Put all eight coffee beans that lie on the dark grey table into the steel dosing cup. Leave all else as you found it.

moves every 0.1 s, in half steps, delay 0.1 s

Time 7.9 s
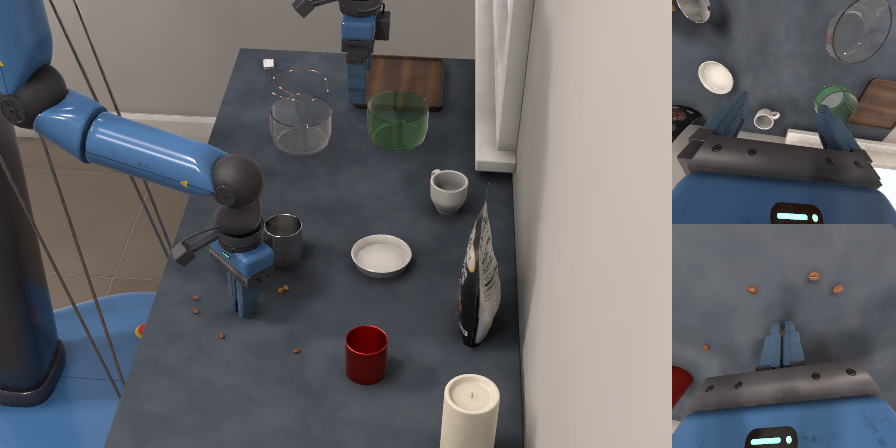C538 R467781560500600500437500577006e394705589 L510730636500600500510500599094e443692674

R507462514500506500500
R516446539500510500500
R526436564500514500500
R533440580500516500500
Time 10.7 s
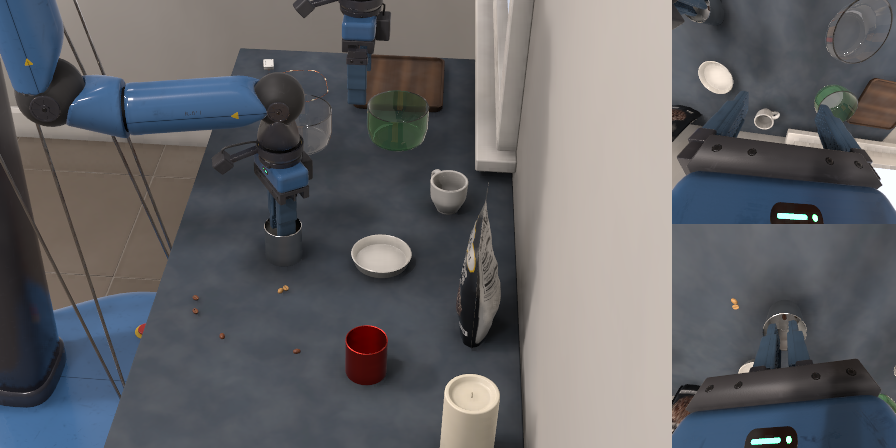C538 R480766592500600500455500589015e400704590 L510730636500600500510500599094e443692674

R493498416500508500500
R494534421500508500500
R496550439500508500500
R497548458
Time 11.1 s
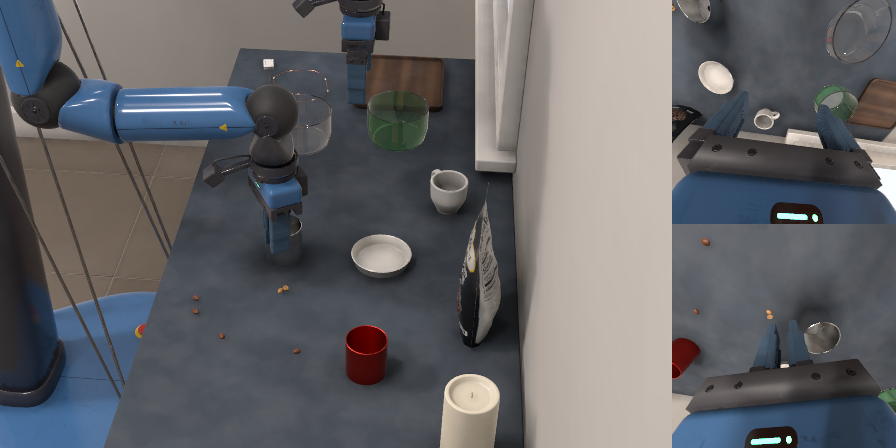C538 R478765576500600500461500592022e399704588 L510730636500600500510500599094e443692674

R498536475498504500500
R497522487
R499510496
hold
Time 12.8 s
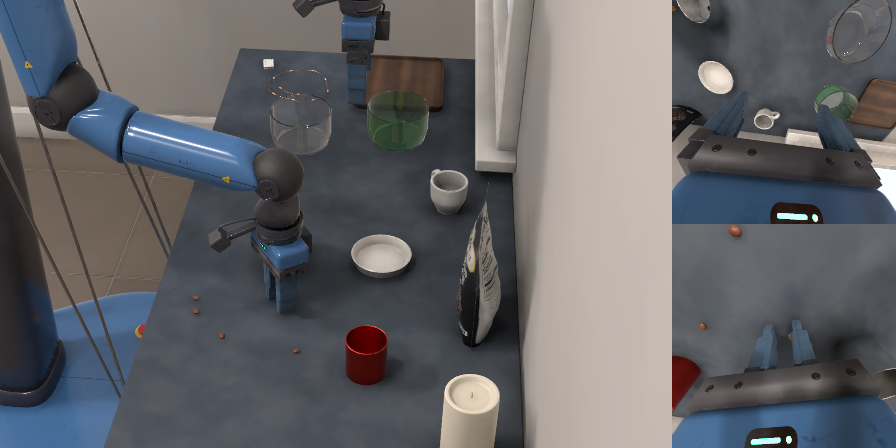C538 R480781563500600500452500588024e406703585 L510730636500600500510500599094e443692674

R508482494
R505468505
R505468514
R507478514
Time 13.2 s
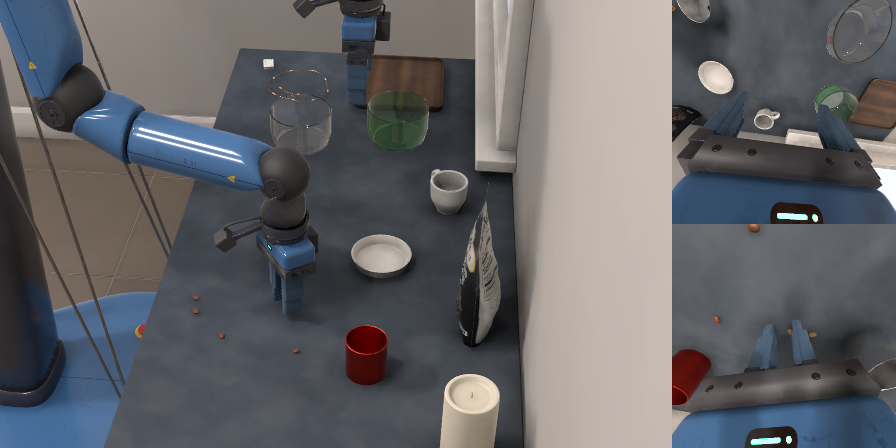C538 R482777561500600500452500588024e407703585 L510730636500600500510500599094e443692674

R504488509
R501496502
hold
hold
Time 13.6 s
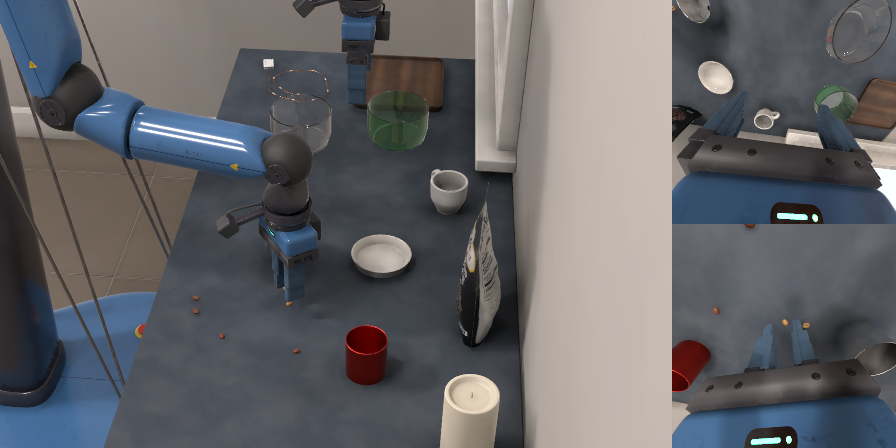C538 R483774563500600500452500588024e407703585 L510730636500600500510500599094e443692674

R498516501500500500494
R495532503
R496532501
R498524500
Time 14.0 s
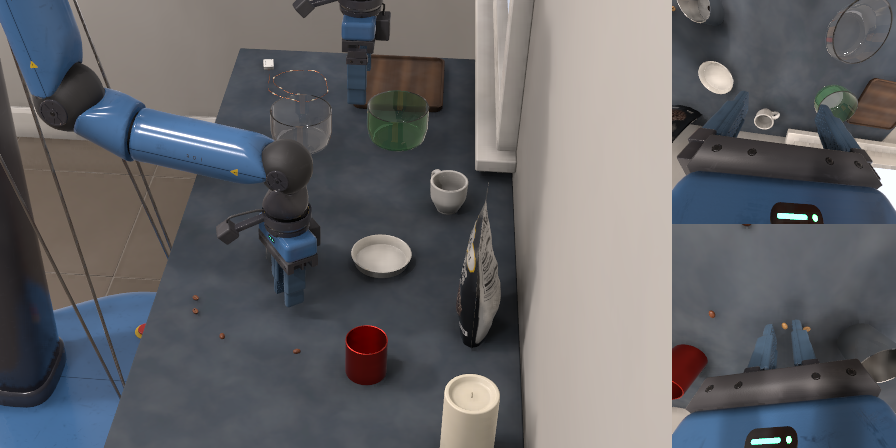C538 R483778563500600500452500588024e408703585 L510730636500600500510500599094e443692674

R500512500500500500494
R500504502
R500502502500500500496
hold
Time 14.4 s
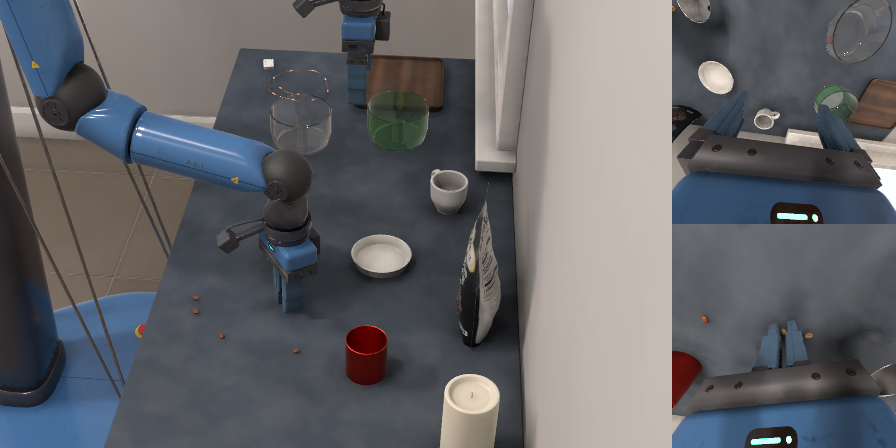C538 R483781563500600500452500588012e408703585 L510730636500600500510500599094e443692674

R498502500500500500497
hold
hold
hold
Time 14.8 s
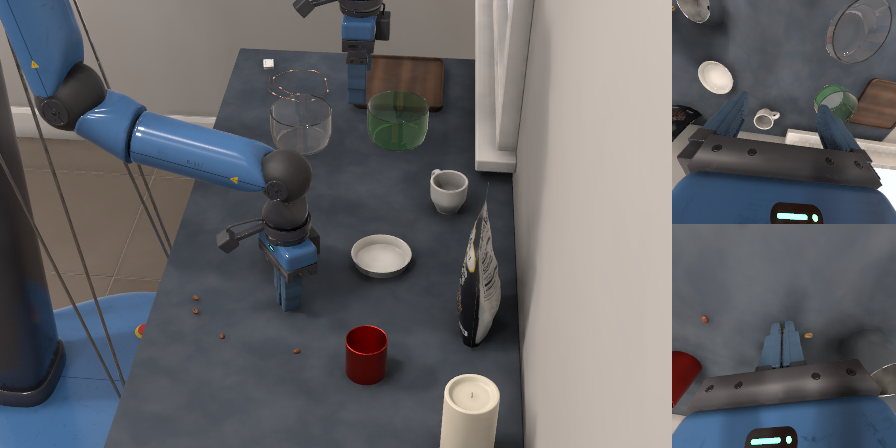C538 R483781563500600500452500588006e408703585 L510730636500600500510500599094e443692674

R499486504500504500500
R497466512500508500500
R497446532500514500500
R495436556500518500500
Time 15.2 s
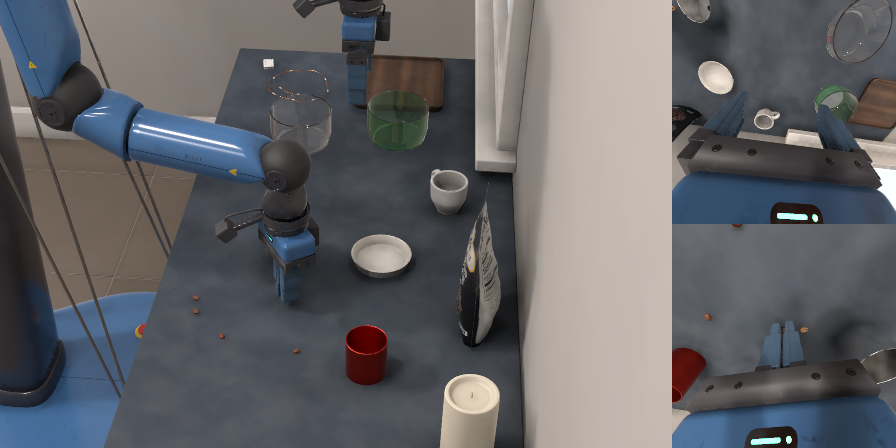C538 R482776565500600500456500590006e407703585 L510730636500600500510500599094e443692674

R491438572500520500500
R492446580502522500500
R491464582502520500500
R492482576500516500500
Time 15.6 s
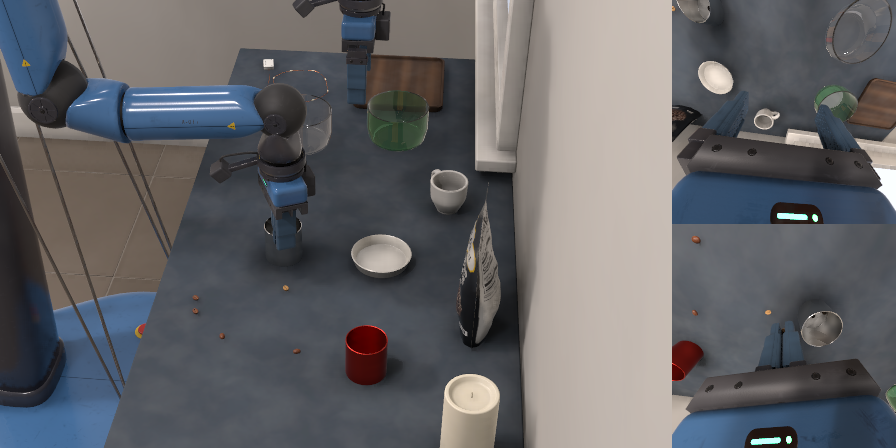C538 R481763581500600500470500596006e401704588 L510730636500600500510500599094e443692674

R493498556500512500500
R496506536502508500500
R498506516
hold
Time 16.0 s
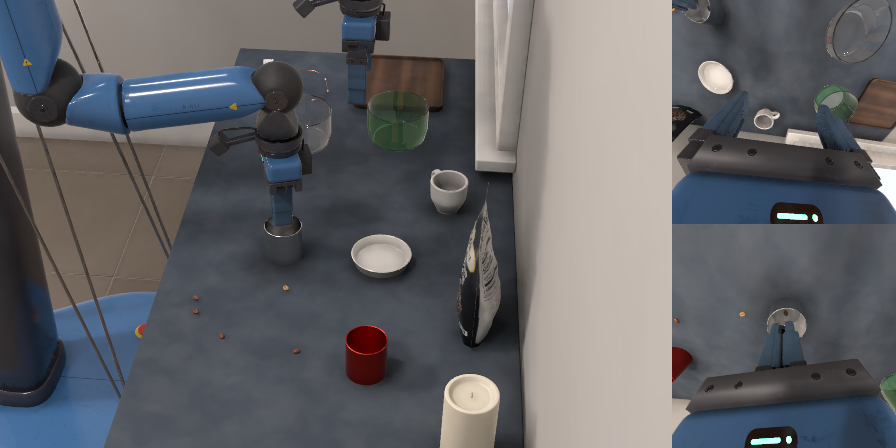C538 R480763592500600500478500598006e399704590 L510730636500600500510500599094e443692674

hold
R500516502
R500532502500502500509
R500536500
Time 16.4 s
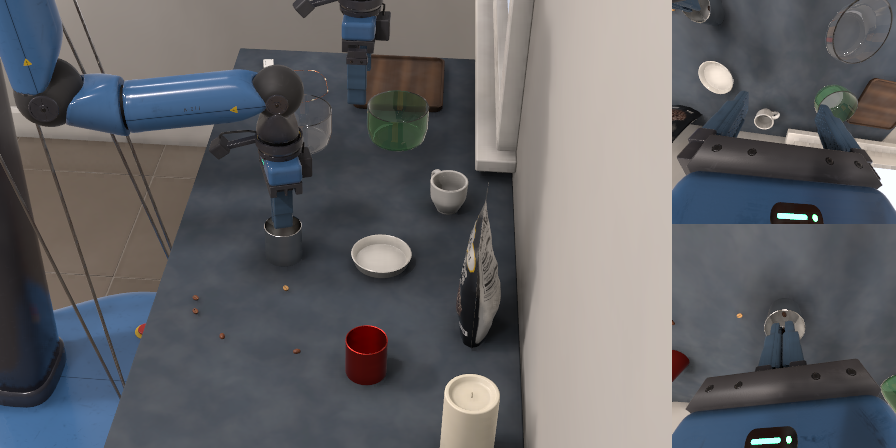C538 R480766592500600500478500598006e400704590 L510730636500600500510500599094e443692674

R500532500500500500500
R500518500
R500504500
R498500500
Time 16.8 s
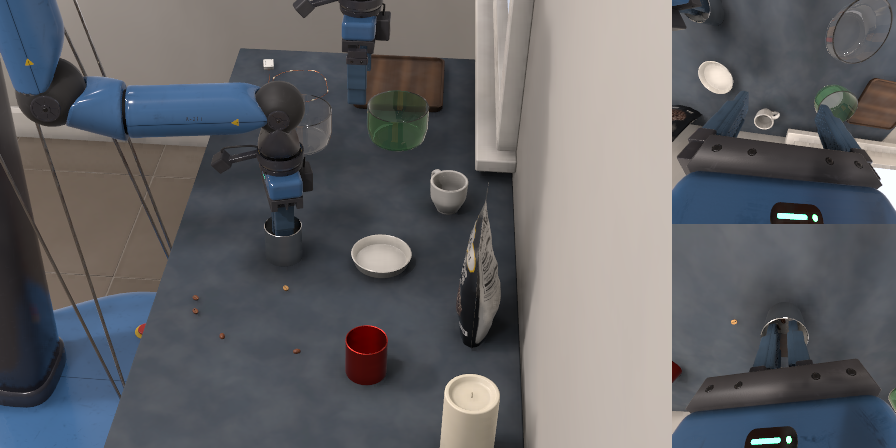C538 R480771592500600500479500598015e400704590 L510730636500600500510500599094e443692674

hold
hold
hold
hold
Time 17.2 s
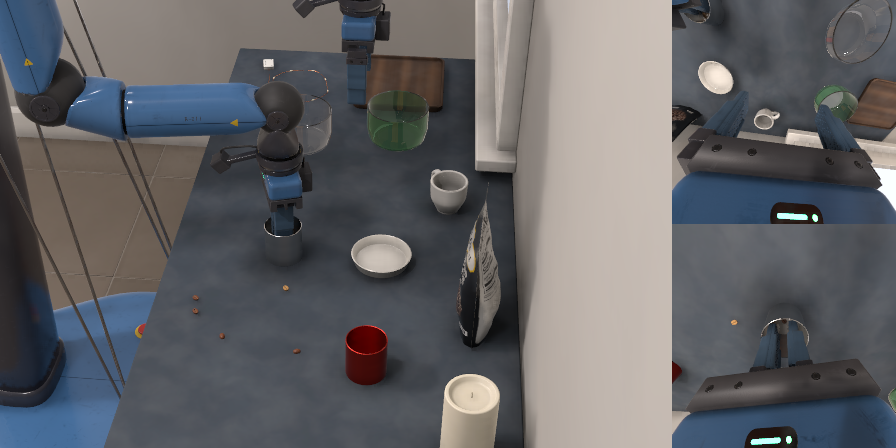C538 R480771592500600500479500598015e400704590 L510730636500600500510500599094e443692674

hold
hold
hold
R500478500500502500500
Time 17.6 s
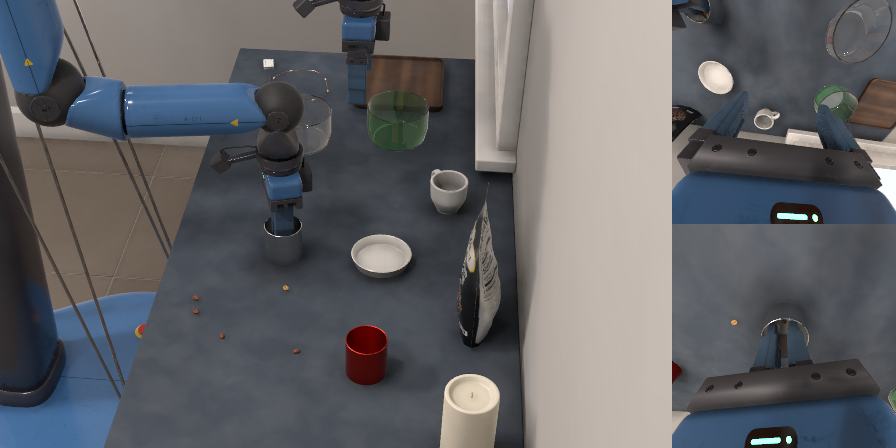C538 R480771592500600500479500598015e400704590 L510730636500600500510500599094e443692674

R501458494500506500500
R504456464500512500500
R508464430500516500509
R514484407500518500500
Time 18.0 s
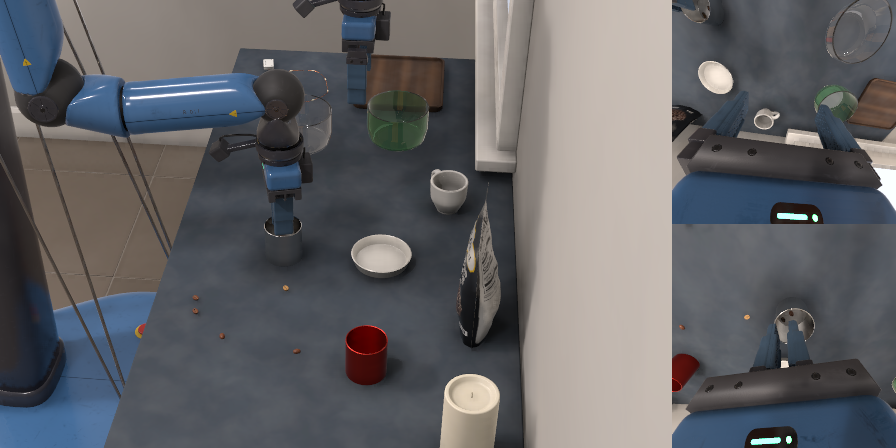C538 R480763587500600500485500599015e400704589 L510730636500600500510500599094e443692674

R513504398500518500500
R514516396500516500500
R514522396498516501500
R514528396498518501500
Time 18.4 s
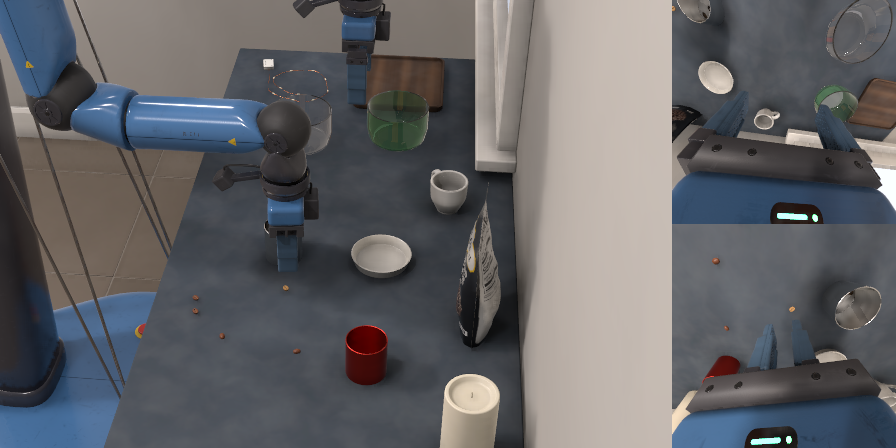C538 R483764565500600501498499600024e405704586 L510730636500600500510500599094e443692674

R513530400498518500500
R513530411498516500500
R510528422498514500500
R507524444498510500500
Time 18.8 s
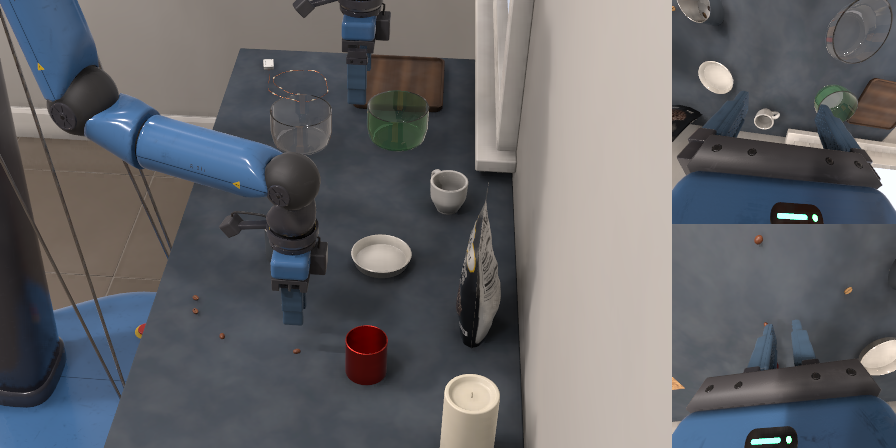C538 R486771544500600501511499599024e414701579 L510730636500600500510500599094e443692674

R504516466
R504506484498502500500
R501500496
hold
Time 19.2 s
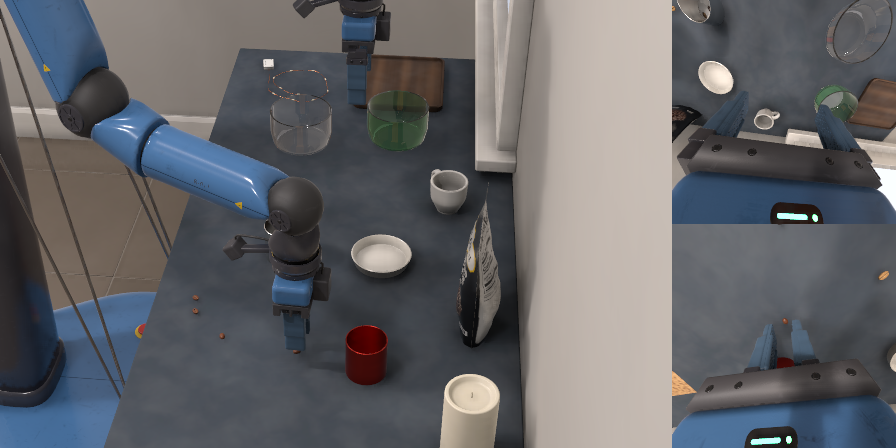C538 R487774537500600500515500599024e418699575 L510730636500600500510500599094e442692674

hold
R500508502500484500500
R500518502500468500494
R500522502500462500500
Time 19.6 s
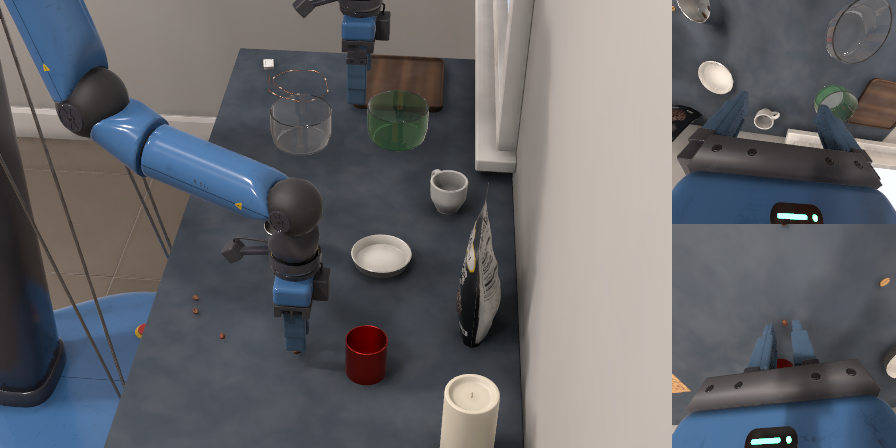C538 R487775538500600500506500600024e418699575 L510730636500600500510500599094e443692674

R498520501500464500500
R498520500500478500500
R498518500
R500510500500500498494
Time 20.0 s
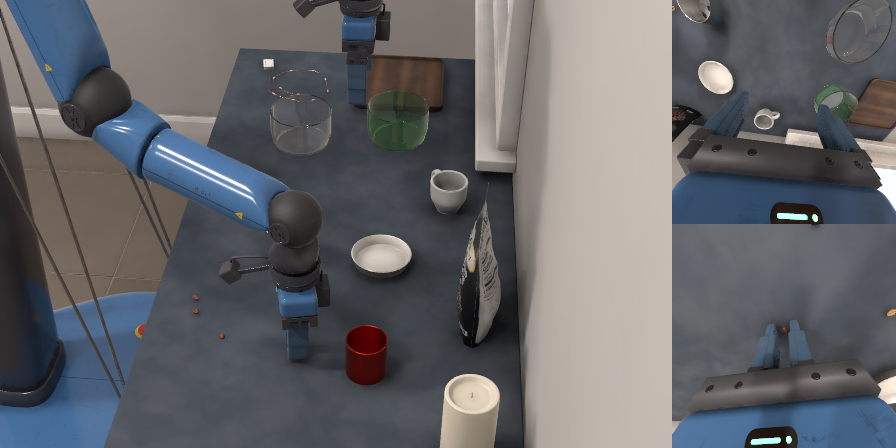C538 R486780538500600500486500599018e419699575 L510730636500600500510500599094e443692674

hold
R500502500500500500496
hold
R500502500500500500497
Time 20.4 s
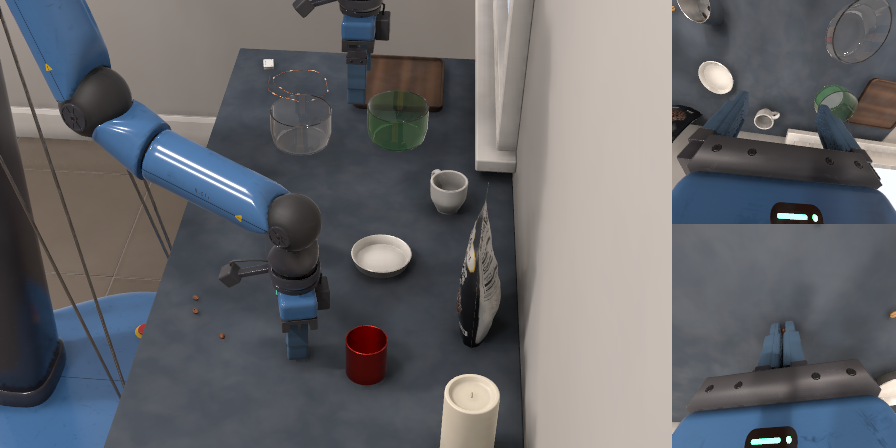C538 R487781538500600500486500599007e419699574 L510730636500600500510500599094e443692674

hold
hold
R498486508500502500500
R497472520500506500500
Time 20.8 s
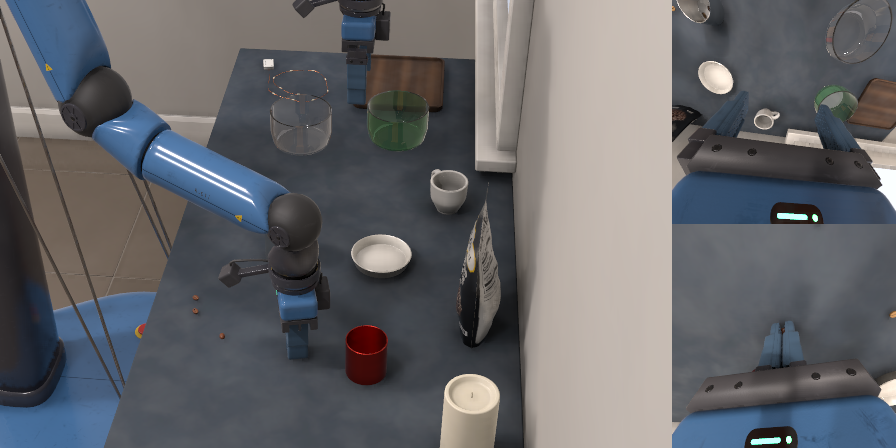C538 R486780538500600500486500599006e419699574 L510730636500600500510500599094e443692674

R493462546500512500500
R491460574500516500500
R487462589500516500500
R488466594500516500500
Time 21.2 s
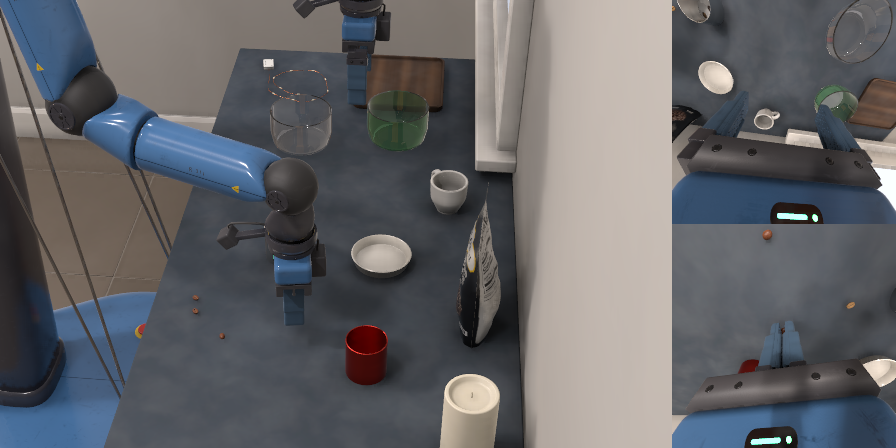C538 R485772550500600500495500600006e413701580 L510730636500600500510500599094e443692674

R488470594502518500500
R488472594502518500500
R488474596502518500500
R488478596502516500500
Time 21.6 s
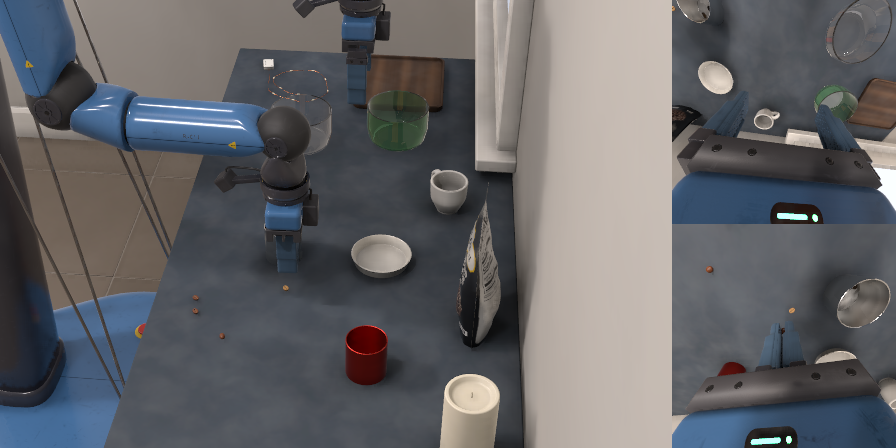C538 R482766570500600500508500600006e405704586 L510730636500600500510500599094e443692674

R489484590502516500500
R490490580500514500500
R492496560500510500500
R495502538502506500500
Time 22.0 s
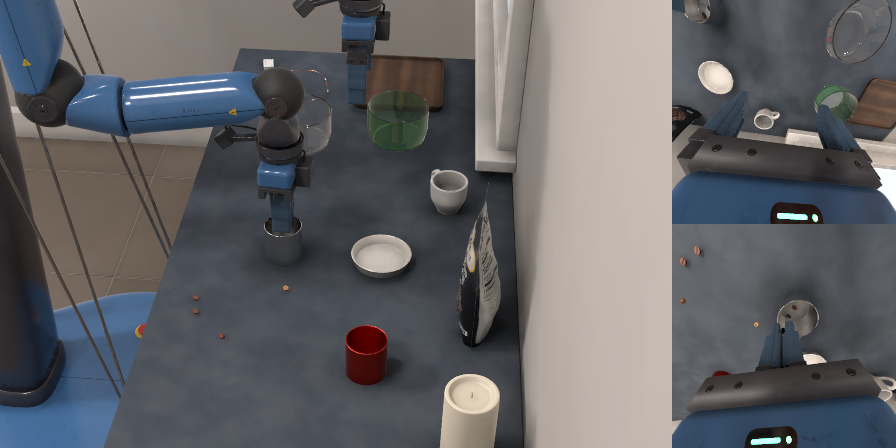C538 R480763587501600499518501598006e400704589 L510730636500600500510500599094e443692674

R498502518502504500500
hold
hold
R500516500
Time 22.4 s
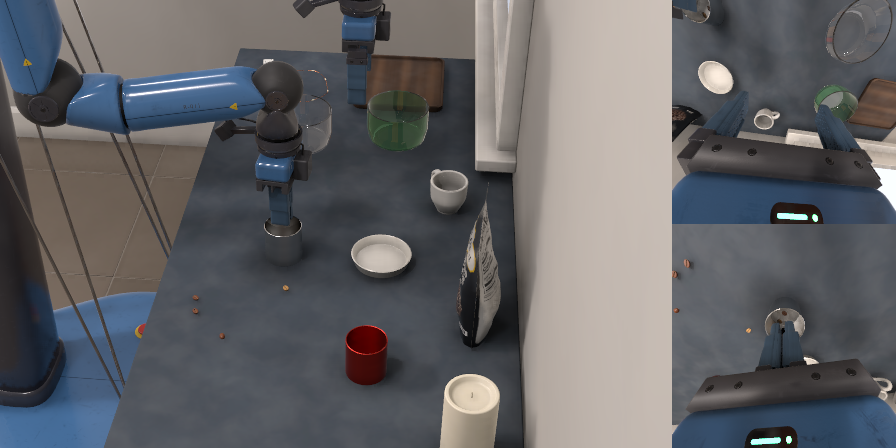C538 R480763592500600500522500598006e399704590 L510730636500600500510500599094e443692674

R500532500500500500509
R500536500
R500532500
R500518500
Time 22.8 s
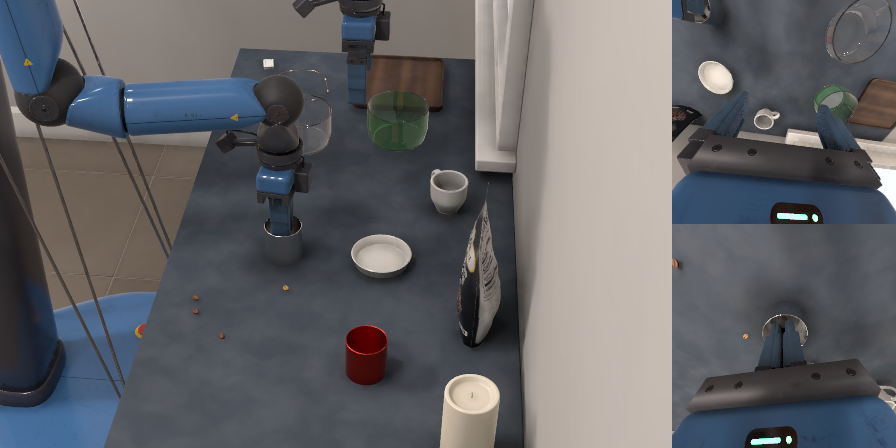C538 R480769592500600500522500598014e400704590 L510730636500600500510500599094e443692674

R500504500
hold
hold
hold
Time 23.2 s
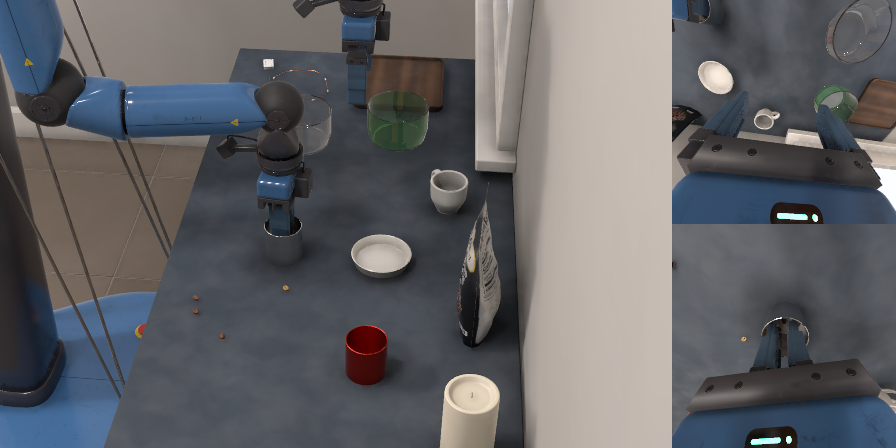C538 R480771592500600500522500598015e400704590 L510730636500600500510500599094e443692674

hold
R500480500500514500500
R497460495500530500500
R488450473500536500500
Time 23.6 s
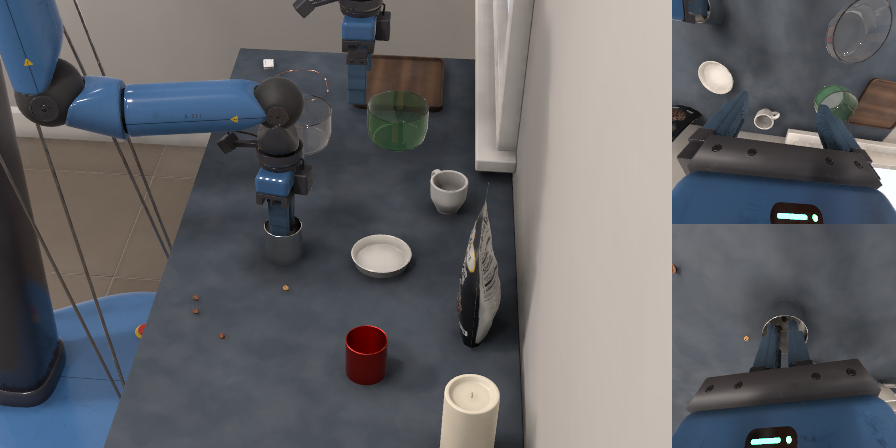C538 R480768592500600500529500596015e400704590 L510730636500600500510500599094e443692674

R476452445500538500509
R466474424500538500500
R459500412500538500500
R458516408500538502500
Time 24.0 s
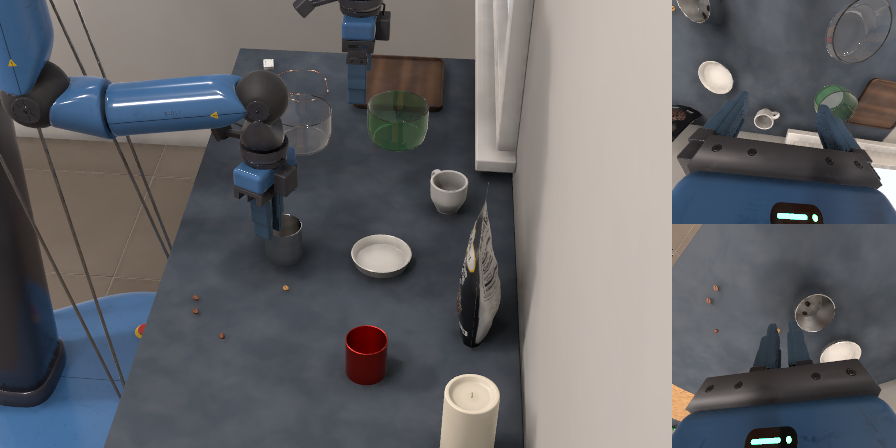C538 R474760579501600500555500584015e395705589 L510730636500600500510500599094e443692674

R460524408500538502500
R461532411500538500500
R461538413498538500500
R464538424498538501500
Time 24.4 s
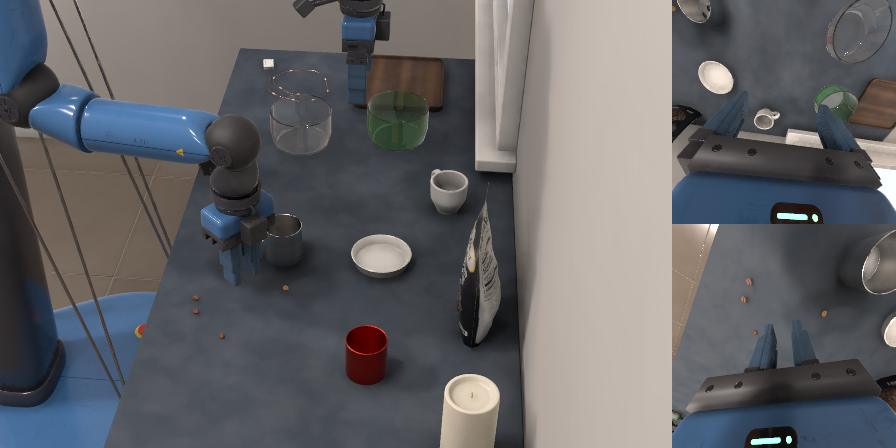C538 R465766559500600501577499564024e391705589 L510730636500600500510500599094e443692674

R471536438498538501500
R480528454498536500500
R488520471498532500500
R495510486498520500500
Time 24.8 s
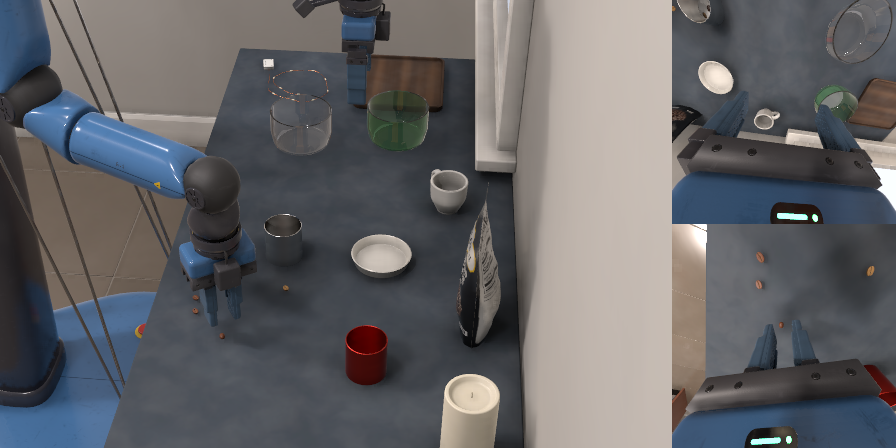C538 R460773548500600501590500543024e392705589 L510730636500600500510500599094e443692674

hold
hold
hold
R500516500500500500494
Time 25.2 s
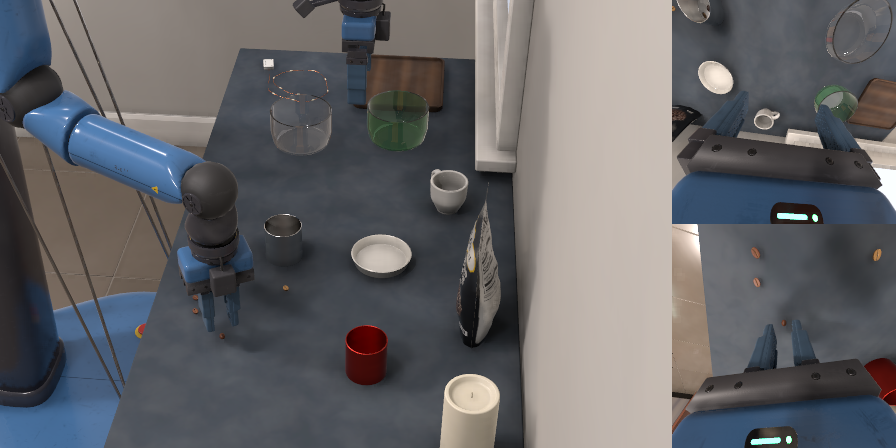C538 R459774546500600500594500535024e392705589 L510730636500600500510500599094e443692674

R502532500
R502532500
R500524500
R500512500
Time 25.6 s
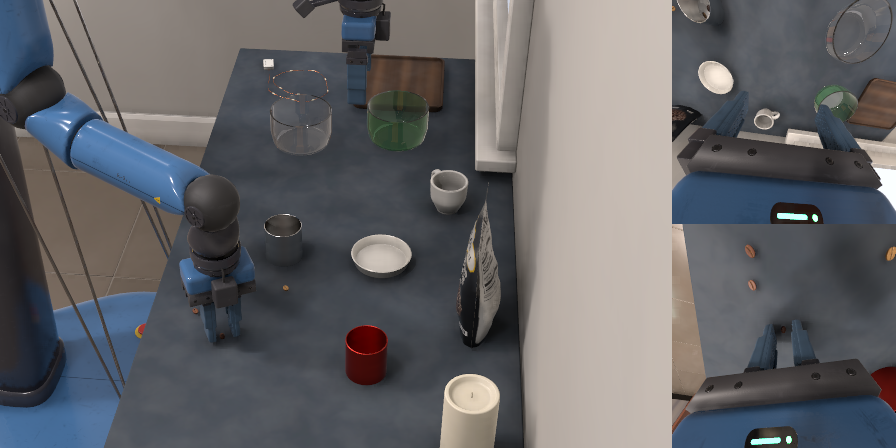C538 R459780546500600500594500535018e393705588 L510730636500600500510500599094e443692674

R500502500500500500494
hold
R500502500500500500496
hold
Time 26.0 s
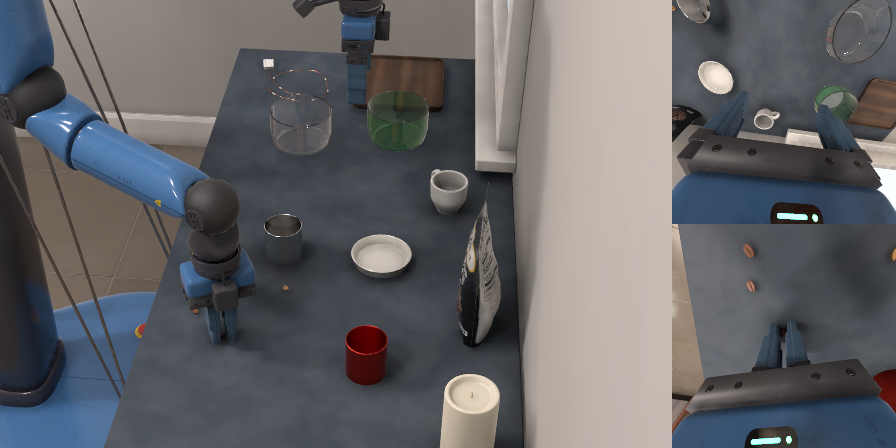C538 R459781546500600500594500535008e393705588 L510730636500600500510500599094e443692674

R500500502500500500497
hold
R498500500
hold
R500498502
R504482509
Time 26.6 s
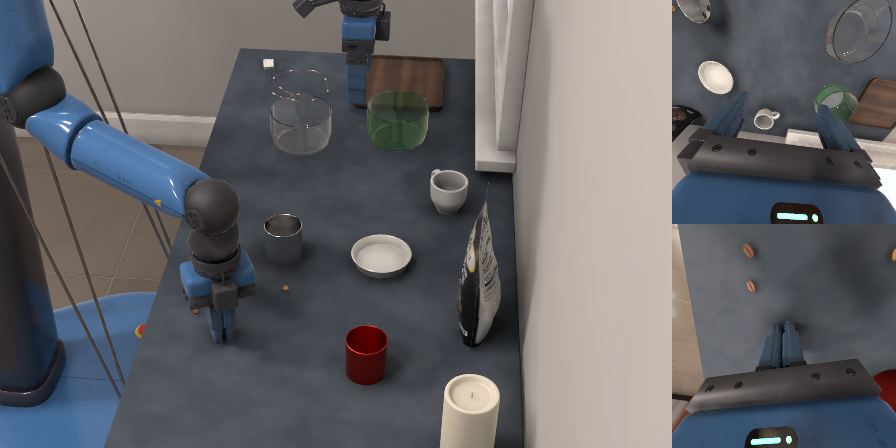C538 R459781546500600500594500535006e393705588 L510730636500600500510500599094e443692674

R510464521
R522454546500498500500
R532452573500496500500
R539454589
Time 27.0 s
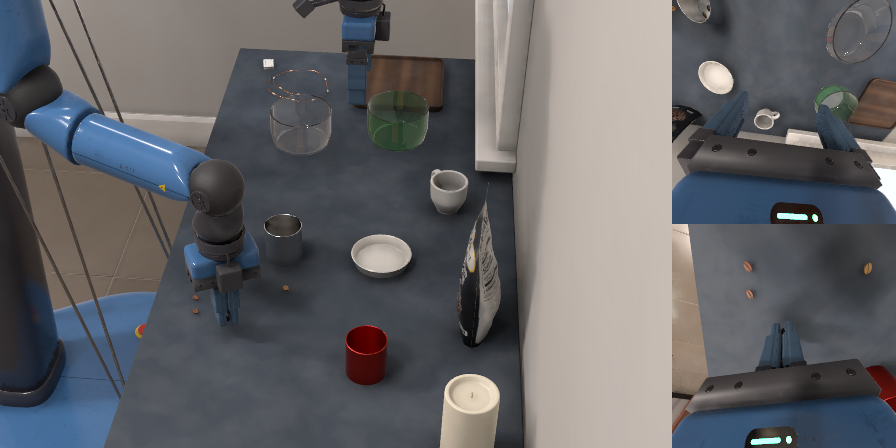C538 R462774551500600500594500535006e392705589 L510730636500600500510500599094e443692674

R542460594502498500500
R543466596502498500500
R543474596500498500500
R542482594500498500500
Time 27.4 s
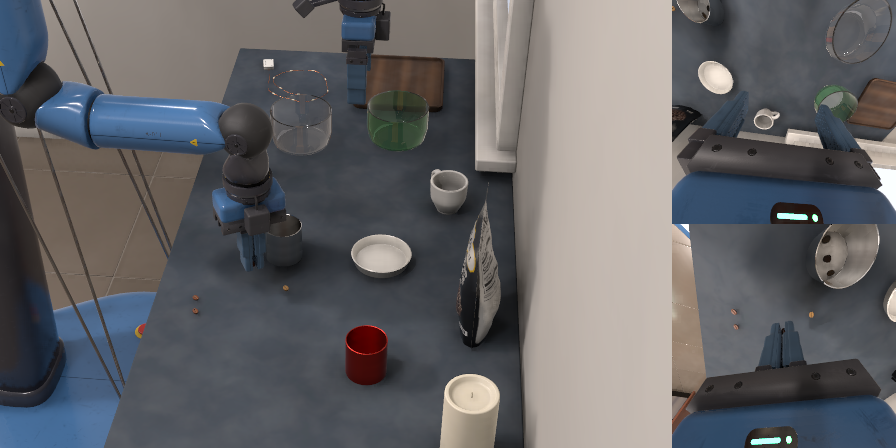C538 R471765572500600500593500537006e393705589 L510730636500600500510500599094e443692674

R538490585502498499500
R528498564502498499500
R519502541502498500500
R510502521
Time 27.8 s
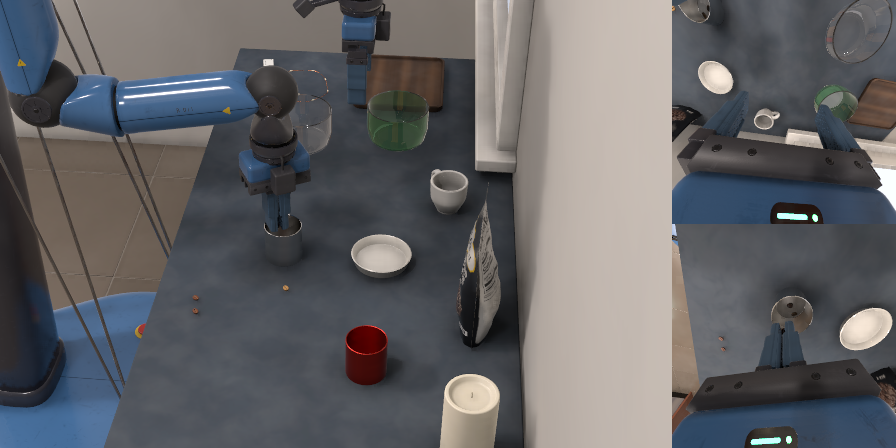C538 R479763589500600499592500539006e398704590 L510730636500600500510500599094e443692674

hold
hold
hold
R500516500
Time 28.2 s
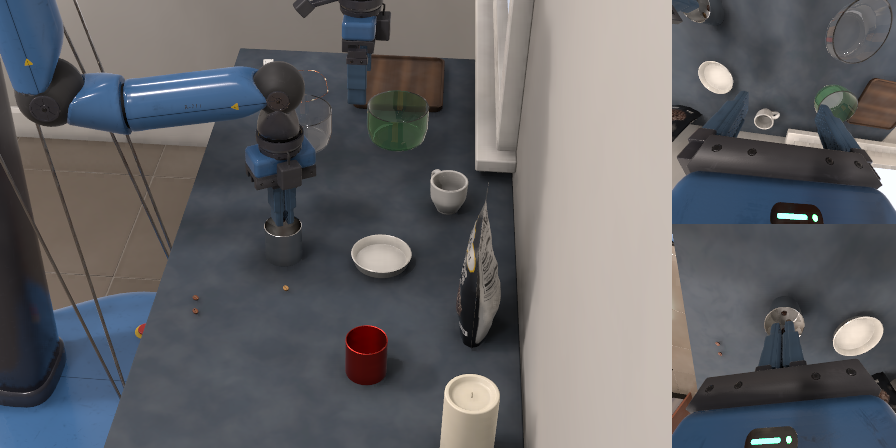C538 R480763592500600500592500539006e400704590 L510730636500600500510500599094e443692674

R500532502500500500509
R500536500
R500532500
R500518500
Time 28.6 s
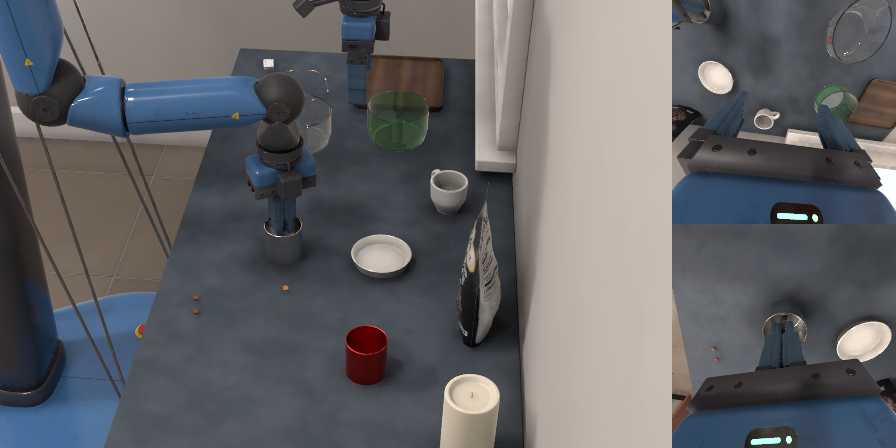C538 R480769592500600500592500539006e400704590 L510730636500600500510500599094e443692674

hold
hold
R498500500
hold
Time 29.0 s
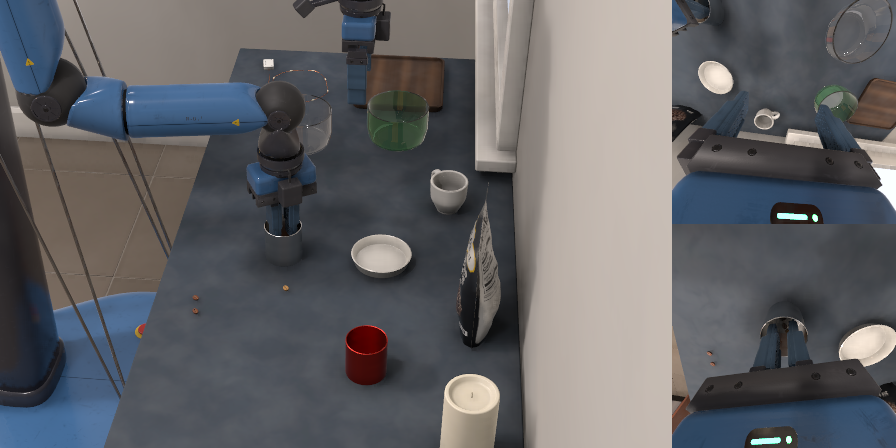C538 R480771592500600500592500539015e400704590 L510730636500600500510500599094e443692674

hold
hold
hold
hold
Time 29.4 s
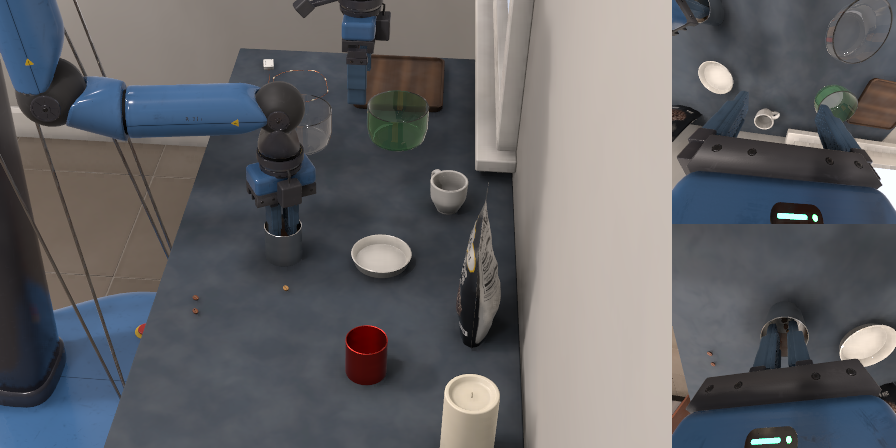C538 R480771592500600500592500539015e400704590 L510730636500600500510500599094e443692674

R500482500
R501464496
R501452478500498500500
R503452453500496500509
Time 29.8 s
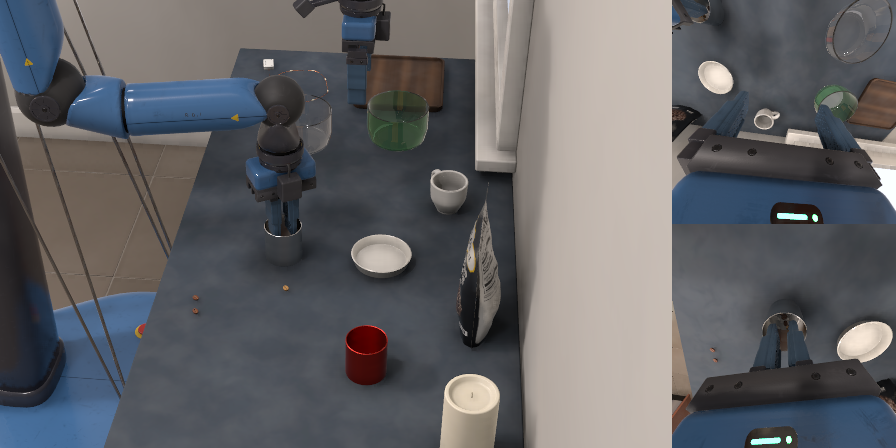C538 R480767592500600500592500539015e400704590 L510730636500600500510500599094e443692674

R507486434
R508528424500498500500
R505550435500498500500
R505552454
